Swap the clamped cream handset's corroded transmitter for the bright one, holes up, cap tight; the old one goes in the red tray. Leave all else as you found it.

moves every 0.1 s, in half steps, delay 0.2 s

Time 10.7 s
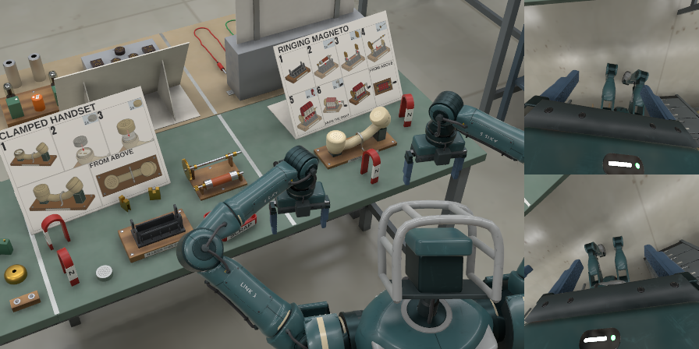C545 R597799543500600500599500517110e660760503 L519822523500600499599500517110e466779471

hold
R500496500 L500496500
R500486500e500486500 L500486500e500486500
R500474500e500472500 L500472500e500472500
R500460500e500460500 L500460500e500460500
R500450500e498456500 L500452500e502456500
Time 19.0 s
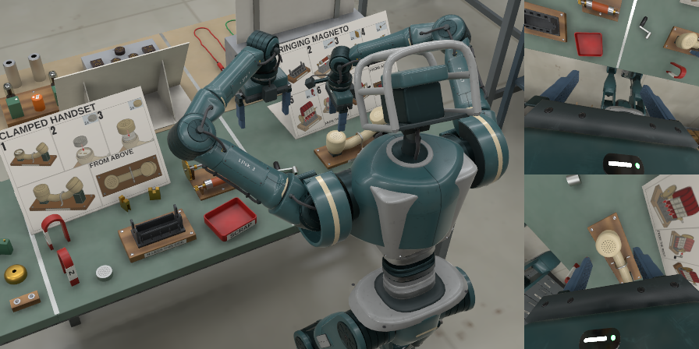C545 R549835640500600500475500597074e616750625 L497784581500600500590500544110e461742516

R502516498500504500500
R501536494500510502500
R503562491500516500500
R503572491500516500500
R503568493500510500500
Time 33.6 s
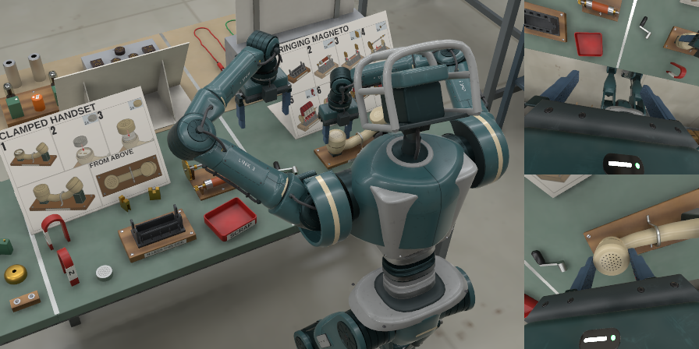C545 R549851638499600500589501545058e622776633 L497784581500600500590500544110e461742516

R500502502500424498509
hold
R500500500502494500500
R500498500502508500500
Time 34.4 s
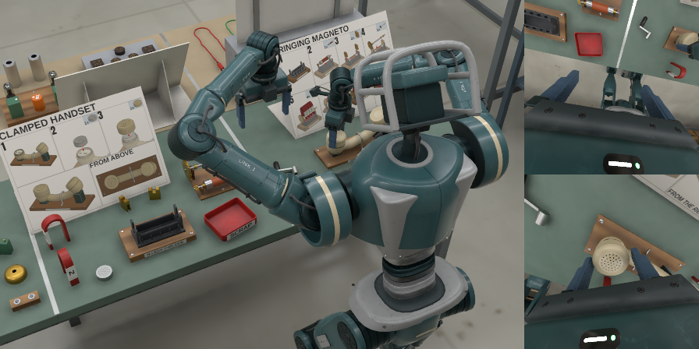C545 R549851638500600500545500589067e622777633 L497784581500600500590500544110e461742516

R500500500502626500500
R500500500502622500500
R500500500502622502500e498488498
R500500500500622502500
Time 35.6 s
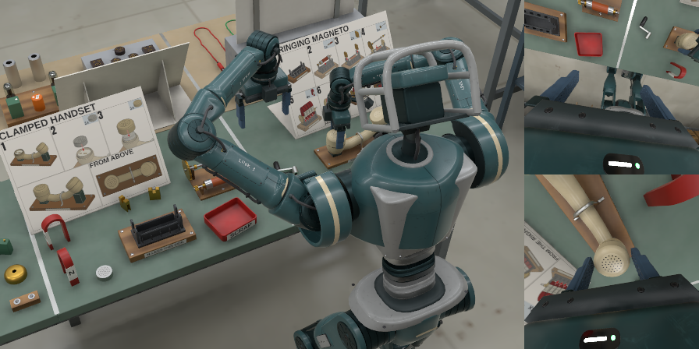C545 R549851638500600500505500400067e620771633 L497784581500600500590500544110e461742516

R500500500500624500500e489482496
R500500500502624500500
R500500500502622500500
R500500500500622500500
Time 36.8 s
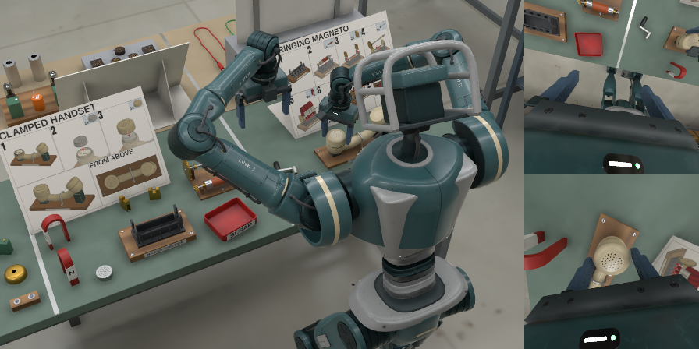C545 R549851638500600500411500545067e618764631 L497784581500600500590500544110e461742516

hold
hold
R500500498500492500500
R500500498500450500500
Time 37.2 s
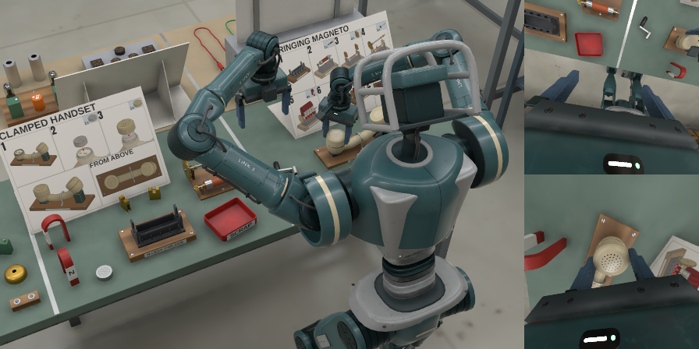C545 R549851638500600500411500545058e618765631 L497784581500600500590500544110e461742516

R500498498500406500500e505510503
R502498498500382500500
R502498498500376498500
R502498498500376498500
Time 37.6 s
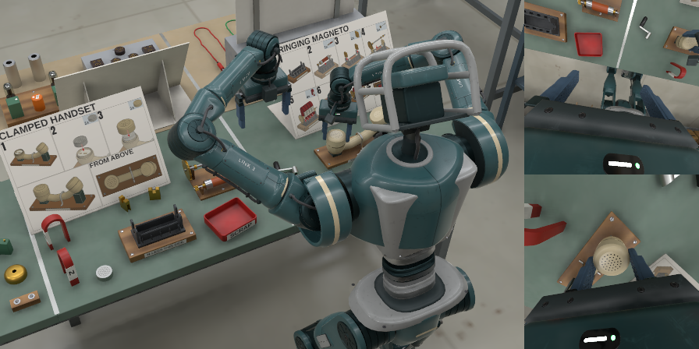C545 R549851638499600500400499503058e618766631 L497784581500600499590500544110e461742516

R502498498500376498500e507512503
R502498498500374498500
R504498499500376498500
R504498499500374498500e504506501
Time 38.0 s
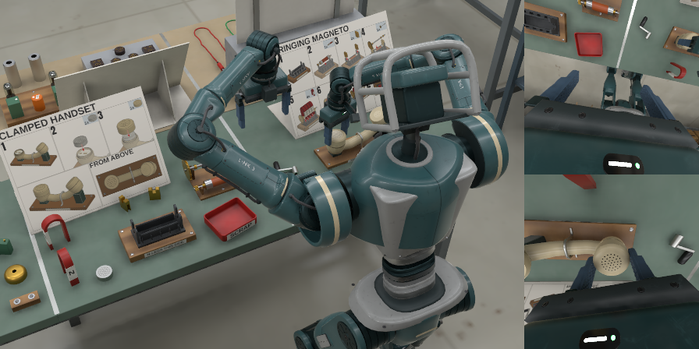C545 R549851638499600500433500426058e620769632 L497784581500600499590500544110e461742516

R504498499500374498500
R504498499500376498500
R504498499500376498500
R504498501500376498500
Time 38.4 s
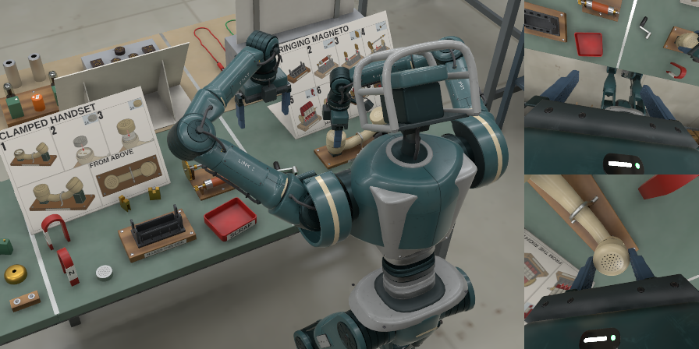C545 R549851638499600500516500401058e621771633 L497784581500600499590500544110e461742516

R504498501500376498500e504508501
R504498501500376498500
R504496501500376498500
R502496502500376498500e498502500
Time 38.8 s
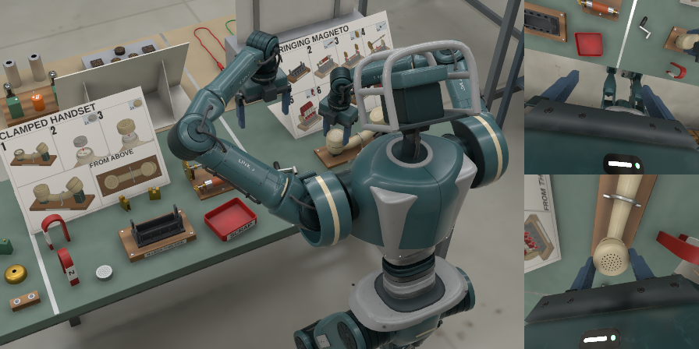C545 R549851638499600500586501449058e622774633 L497784581500600500590500544110e461742516

R502496502500376498500
R502496502500376498500
R502496502500376498500
R502496502500378498500
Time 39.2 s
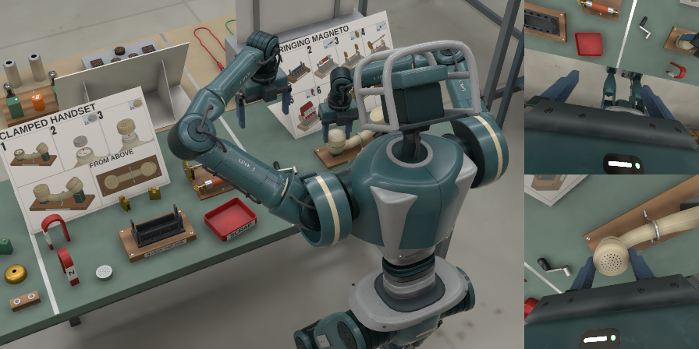C545 R549851638499600500594501534058e622775633 L497784581500600500590500544110e461742516

R500500502500386500500e500502500
R500502500500424500500
R500500500
hold
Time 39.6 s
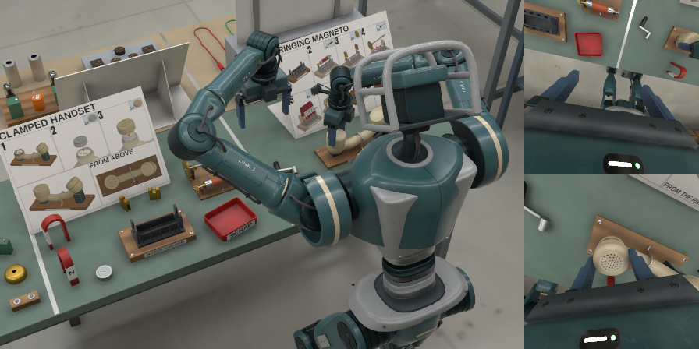C545 R549850638500600500539500592058e623777634 L497784581500600499590500544110e461742516

R500500500500500500500
hold
R500498500 L502502502500500500460
R500488500 L507508509500500500460
R500474500 L520516521500500500460
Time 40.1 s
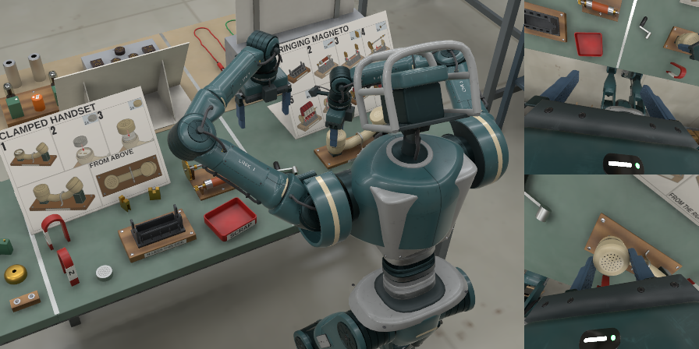C545 R549850638500600500533500594058e622777633 L497784581500600500590500544110e461742516

R500456500 L537530541500500500462
R502438500 L554544560
R517418503500504500500 L566556575e538490585
R536408509500510500500 L573562582e547492594
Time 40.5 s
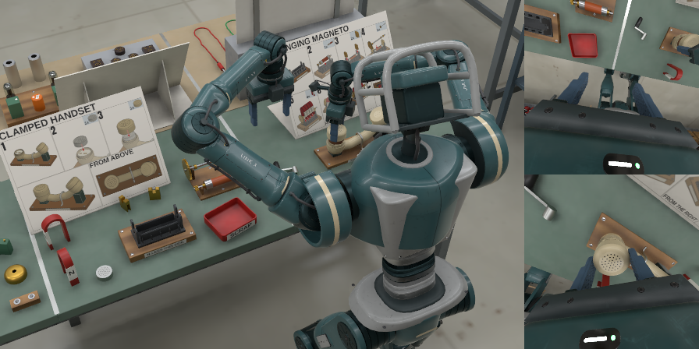C545 R549844638500600500533500594058e623774633 L503788587500600499590500544075e462741522

R570432517500520500500 L575564581e551502595
R598464521498530500500 L576564583e556514597
R617488526498534500500 L576566585e562522596
R622496528500536500500 L578564587e569528592
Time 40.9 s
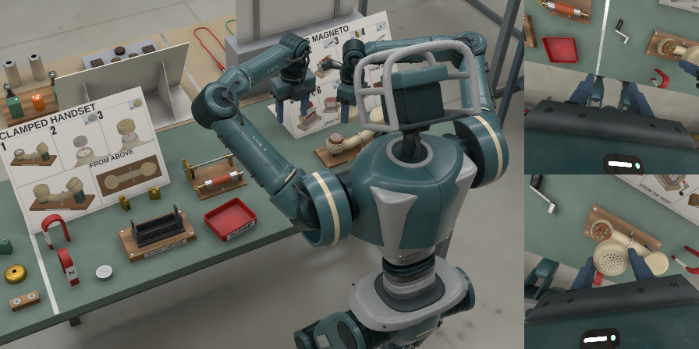C545 R559828641500600501542499591058e632767632 L517801603500600499590500544060e471740541

R619500526500534498500 L576564583e572534586
R615500525500534498500 L574564584502502500500
R607502524500532498500 L573566582
R594502522500528500500 L571570580
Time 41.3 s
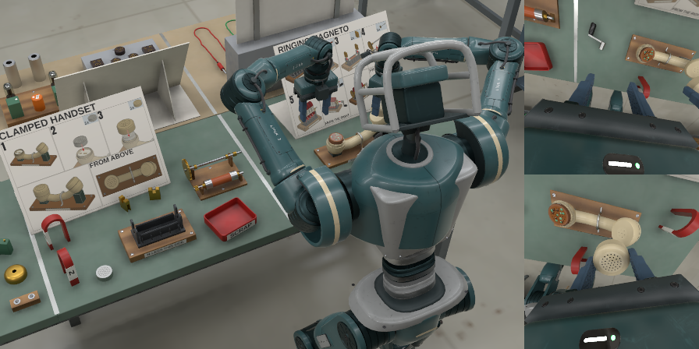C545 R584827647499600500564500577058e655768627 L533815620500600499590500544060e486746560

R569500516500520500500 L561576569
R542500510500512498500 L545576552
R517500505 L523564531
L508544515
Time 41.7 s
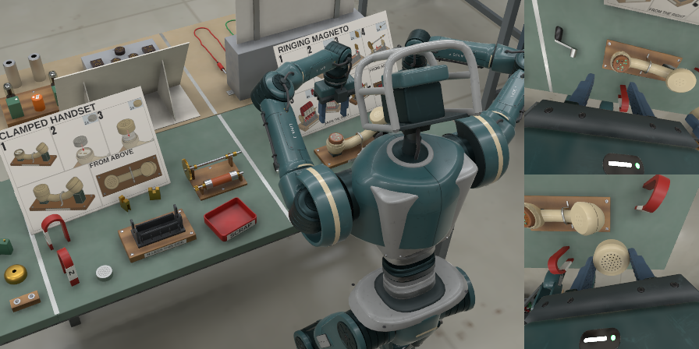C545 R602827651499600500577500564058e670772620 L547829635500600499590500543060e502758575

L501522506
hold
hold
hold
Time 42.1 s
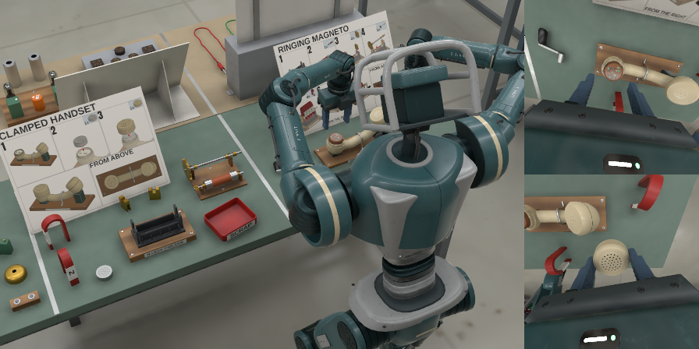C545 R603828651500600500577500563058e671772619 L549837638500600500590500543060e507765579

L502514500
L506530499
L508550499e511520508
L506560501
L502556502
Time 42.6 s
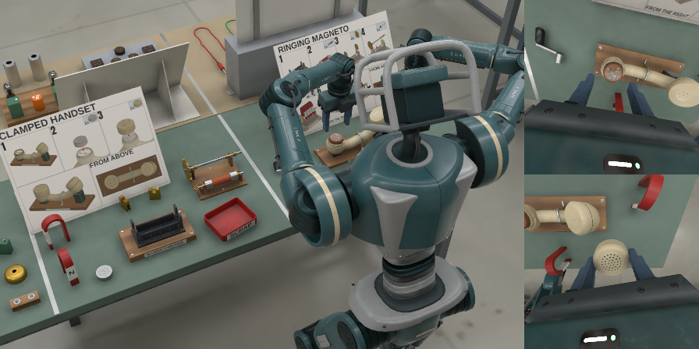C545 R603828651500600500577500563058e671772619 L550840638500600500590500543060e507767579

L500540500500500500472
L500520500
hold
hold
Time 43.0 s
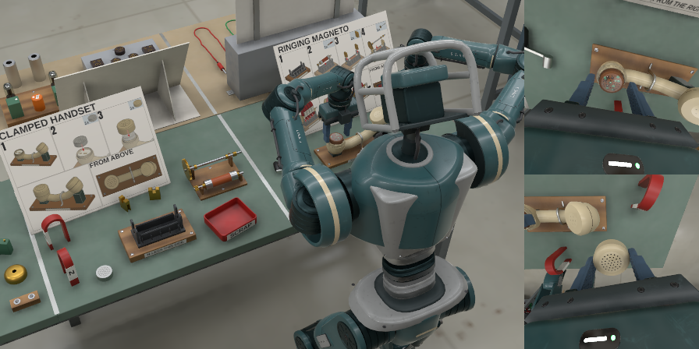C545 R603828651500600500577500564058e671772619 L551851638500600500590500543055e509772581

hold
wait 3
L500484500
L498462498
L489432492
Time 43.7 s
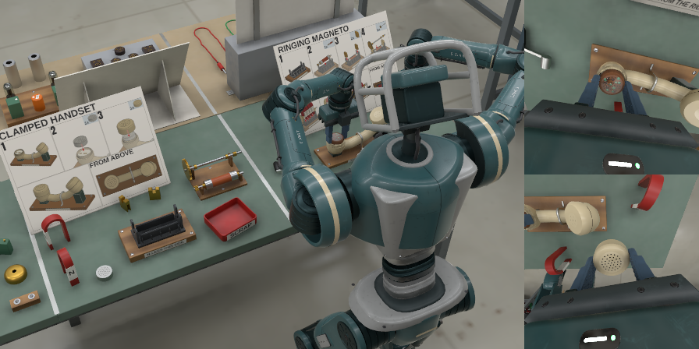C545 R603828651500600500577500563058e671772619 L551852638500600500590500543042e509773581

L474414478
L446430452
L418460426e407442446
Re502494498 L399486412e394454433
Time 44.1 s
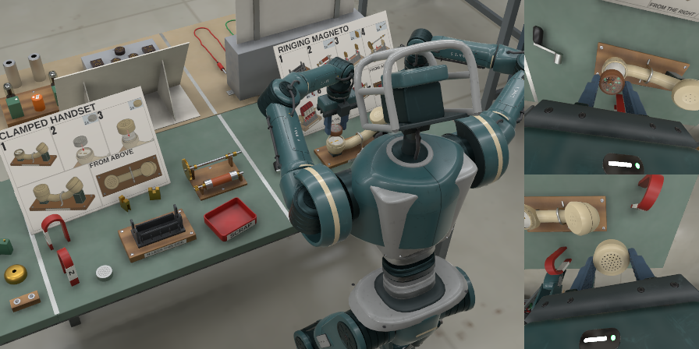C545 R603828651500600500577500563058e671772619 L548839636500600500590500543042e505765578

R500498500 L395496409e395466425
L397502409e402476420
L397502409e409484413
L394502407e414490404
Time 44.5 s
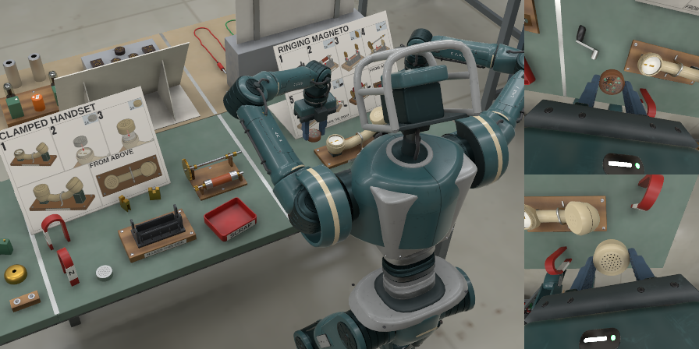C545 R603827651500600500577500564058e671771619 L530834620500600500590499543042e484755565

L394502407e419498397
L394502407498498500500e426504390
L395502409e433516383
L397502409e434542373
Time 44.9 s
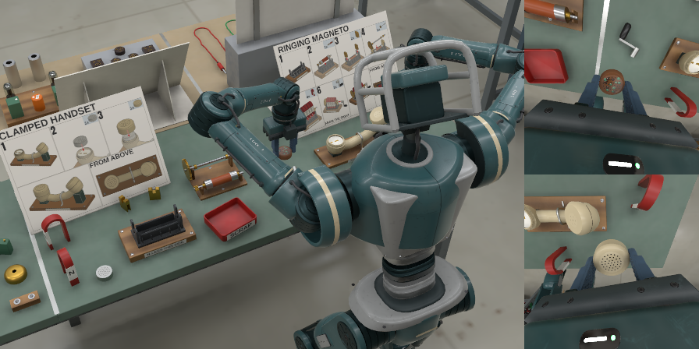C545 R603827651500600500577500564058e671771619 L508834601501600500590499543042e466752545

L394502407e438566364
L399502412e456568371
L411504421
L434504439
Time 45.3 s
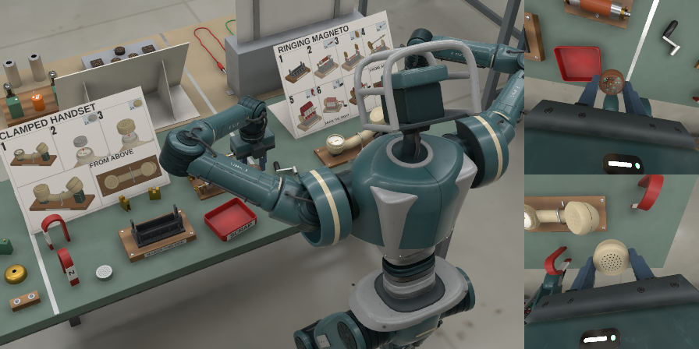C545 R603827651500600500577500563058e671771619 L487834582501600500590499544042e452760518

L458502462e494538446
L477500483
L491502495
hold
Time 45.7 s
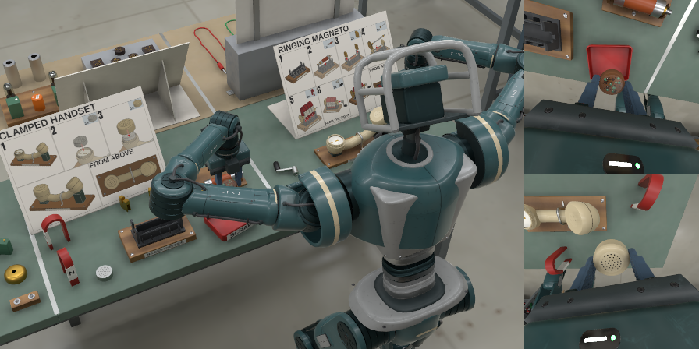C545 R603827651500600500577500563058e671771619 L473834570501600500590499544042e449770499

hold
L502514500
L504532497
L506562497
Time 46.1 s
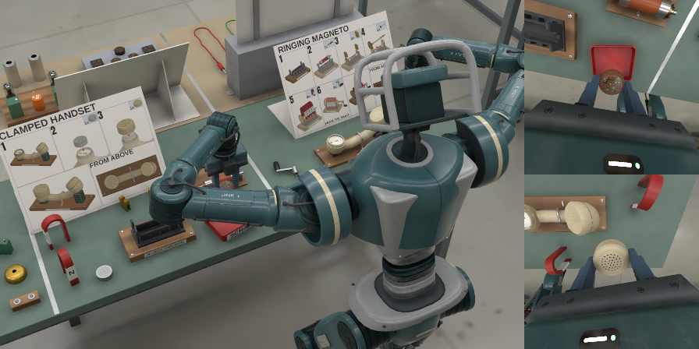C545 R603827651500600500577500563058e671771619 L472834569500600500590500544042e448771498

L506586499
L504602499
L502606500
L500584500
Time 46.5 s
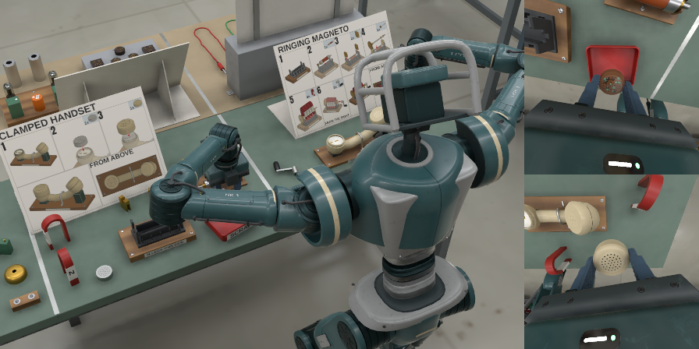C545 R603827651500600500577500563058e671771619 L473846569500600499590500544042e448774500

L500560500
L498534500e499516506
L500522500e498516502
L500510500e500512500
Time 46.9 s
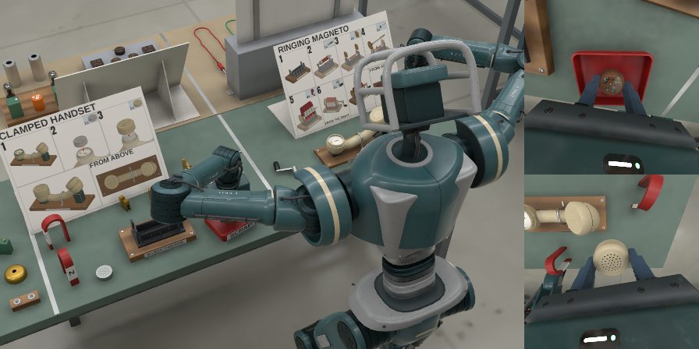C545 R603827651500600500577500564058e671771619 L473864569501600499590500544042e447779505

hold
hold
hold
L500500500
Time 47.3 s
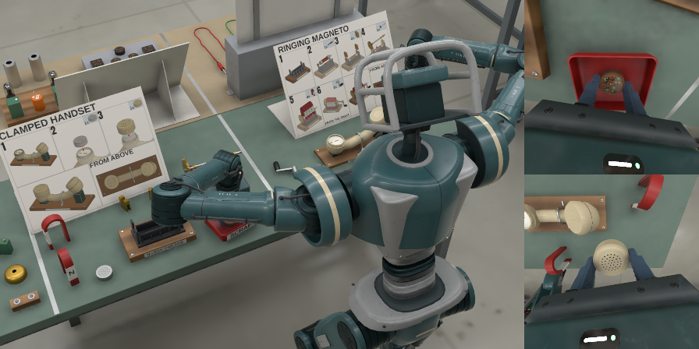C545 R603828651500600500577500564058e671771619 L473866569500600500590500544042e447781505

hold
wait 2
L500500500500500500512
hold
hold
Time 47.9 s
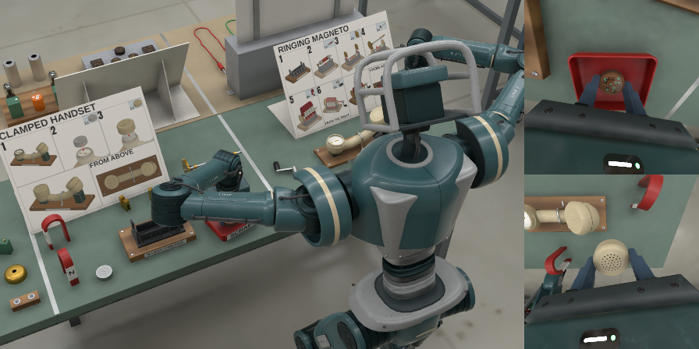C545 R603827651500600500577500563058e671771619 L473866569501600500590500544042e447781505

hold
L500500500500500500506
L500490500
L500474500
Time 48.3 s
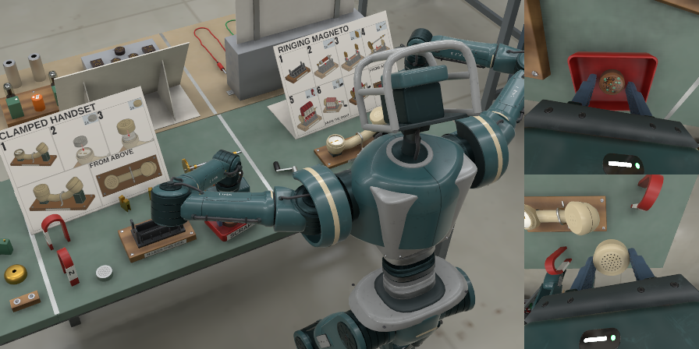C545 R603827651500600500577500563058e671771619 L473866569501600499590500544058e447781505

L497442496500494500500
L491410493500486500500
L469398483500460500500
L446406468500430500500
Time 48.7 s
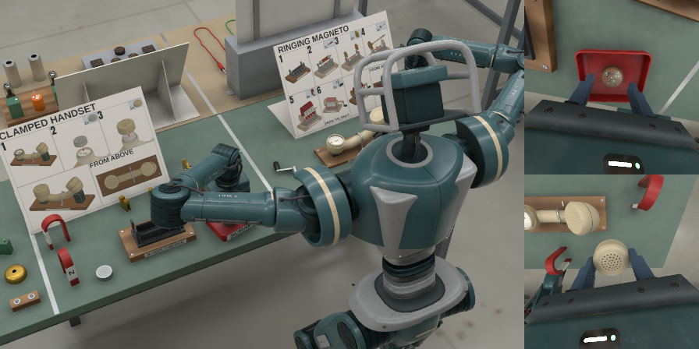C545 R603827651500600500577500564058e671771619 L473858568500600500588500547060e447780503

L429432459498406500500
L422462454498396500500
L416484452498392500500
L418494452500394500500
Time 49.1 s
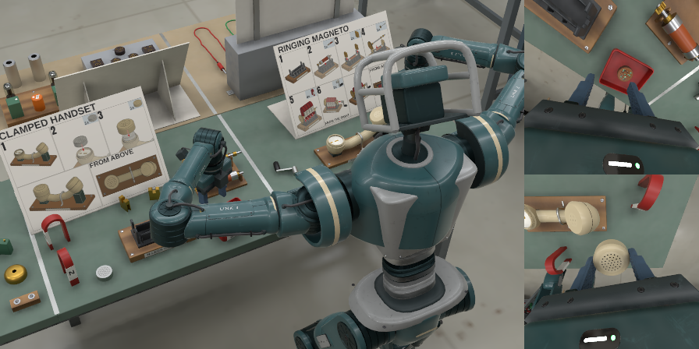C545 R603827651500600500577500564058e671771619 L462841562500600500554500584060e449779490

L418500452500394500500
L418500452500392502500
L420502454500394502500
L420500456500394500500
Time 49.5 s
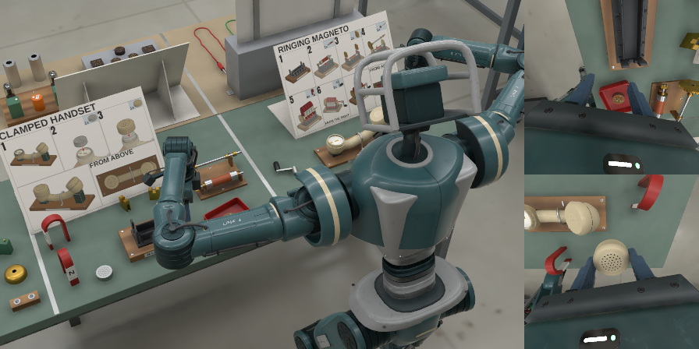C545 R603827651500600500577500563058e671771619 L444839552501600500479500598060e452784478

L418500454500392500500
L418500454500394500500
L418500452498392500500
L420500454498392500500
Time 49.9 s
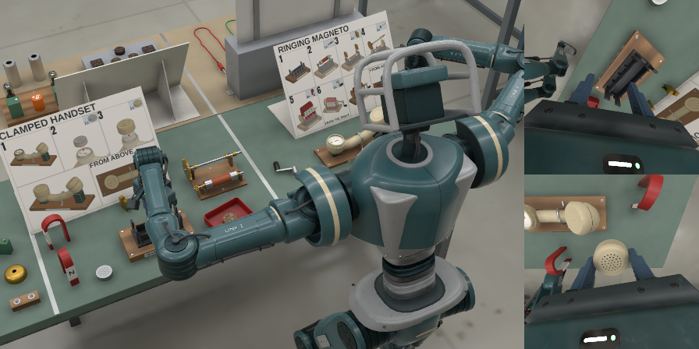C545 R603827651500600500577500563058e671771619 L428839543500600500417500556060e454786473

L420500454500394502500
L418500454500394502500
L422504454500394502500
L424506457498394500500
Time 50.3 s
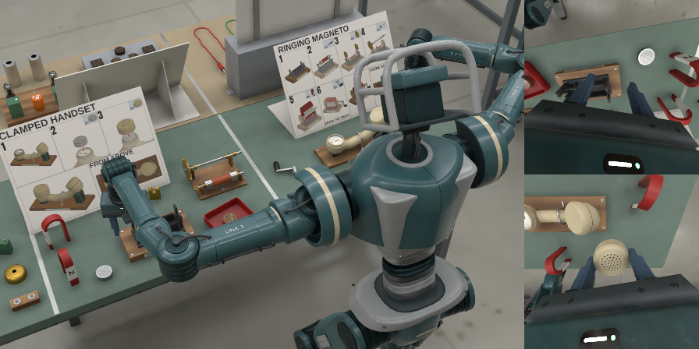C545 R603827651500600500577500563058e671771619 L411839533500600500401501483060e454786472

L431510462498398500500
L443516470500408502500
L462520480500428502500
L480518489500452502500
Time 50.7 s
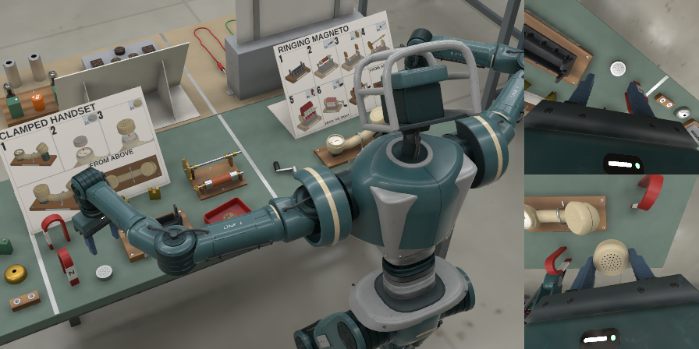C545 R603827651500600500577500563058e671771619 L396841524501600500439500421060e453785475

L493512497498476502500
hold
L500500502500500500500
hold
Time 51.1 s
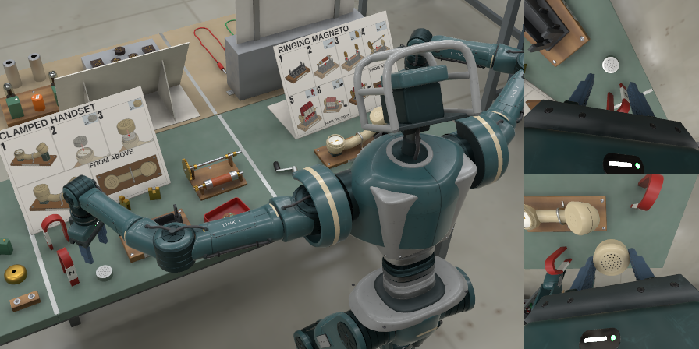C545 R603827651500600500577500563058e671771619 L392844522500600500466500406060e452785477

hold
L500512500
L502530502
L504556501
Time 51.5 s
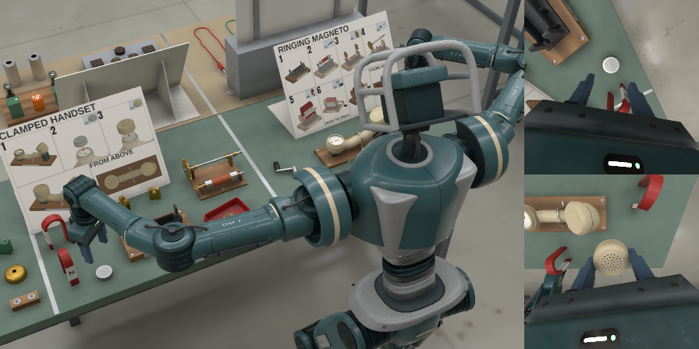C545 R603827651500600500577500563058e671771619 L392844523500600500466500406060e452785478

L504574501
L502580500
L500570500502500502500
L500552500
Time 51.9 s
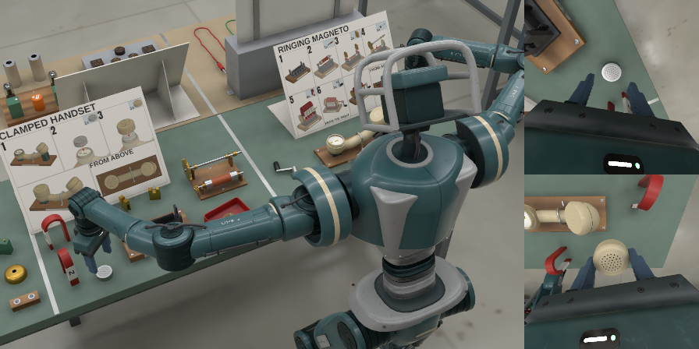C545 R603827651500600500577500564058e671771619 L393857523500600500466500406060e452786479

L500534500500500502472
L500518500
L498506500500500500500
hold
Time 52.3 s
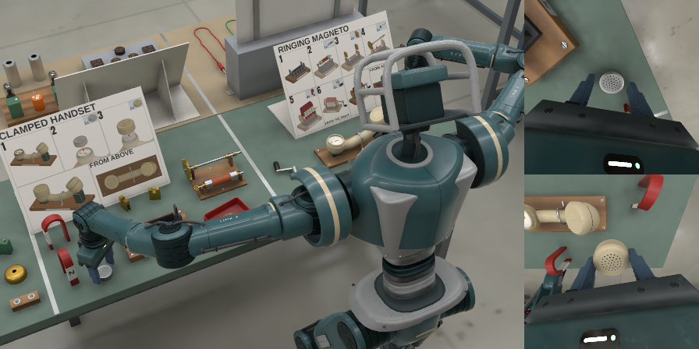C545 R603827651500600500577500563058e671771619 L393867523499600500466500406054e451787481

hold
hold
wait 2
L502484500
L502466500
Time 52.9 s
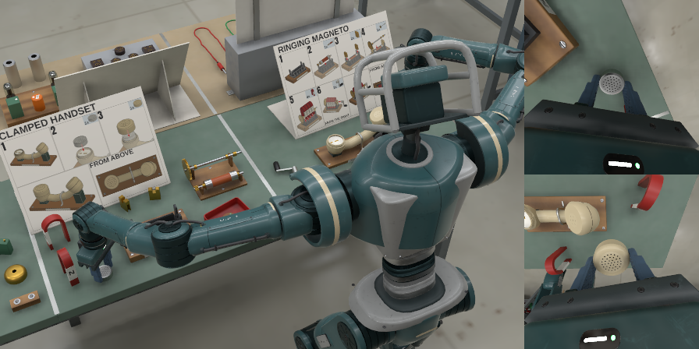C545 R603827651500600500577500563058e671771619 L392867523499600500466500406042e451787481

L502434500
L504408501500502498500
L516388510500510498500
L532384523500522500500
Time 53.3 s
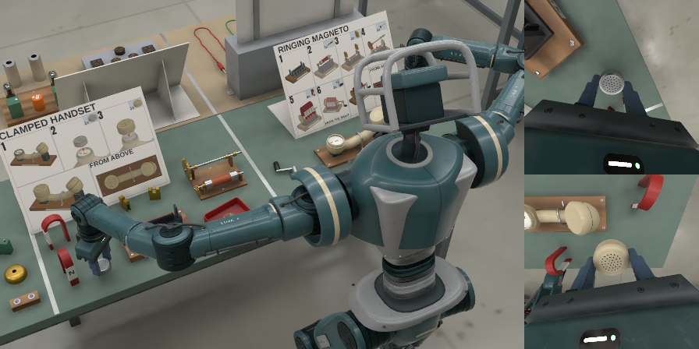C545 R603827651500600500577500563058e671771619 L393857523499600501466500406042e452786479

L555400542498540500500
L578426557498556498500
L594454570498568498500
L603480575500574498500
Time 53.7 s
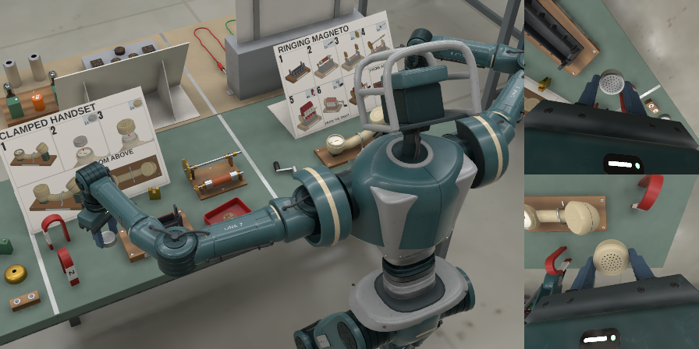C545 R603827651500600500577500563058e671771619 L401835529499600500447500415042e453785475

L608494580500578498500
L608500580500576498500
L608502580500578498500
Re498500500 L608502580500576498500e485488545
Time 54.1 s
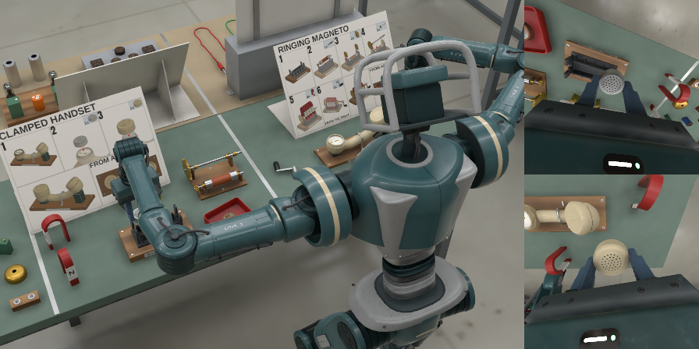C545 R603827651500600500577500563058e671771619 L422831544499600500412499453042e453784475

L608500580500576498500e483486557
L608498580500576498500e484482565
L607502576500576498500e485482573
L605500577500576498500
